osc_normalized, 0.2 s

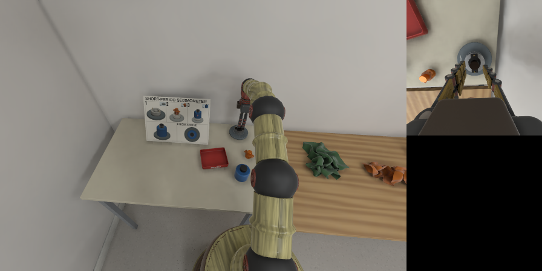R 776 -289 112, 0 0 -100, 94 -34 0, 46. Base. Camera 56 167 943, 62 -17 -76, -27 -96 0

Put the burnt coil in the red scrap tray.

[0.003, -0.006, -0.070, 0.000, 0.000, 0.000, 0.31, 0.000, 0.000, 0.000]
